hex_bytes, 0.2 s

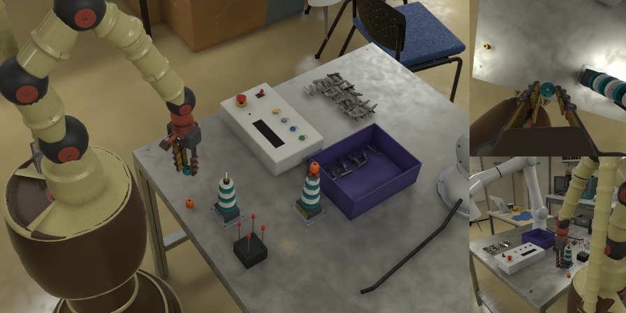R -154 1378 1194, 0 100 1, 81 0 -59, 34. Base. Camera 1498, 0 74 67, 100 1 0

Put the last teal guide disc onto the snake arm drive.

7FD92A61D7F97F979BC65800800800
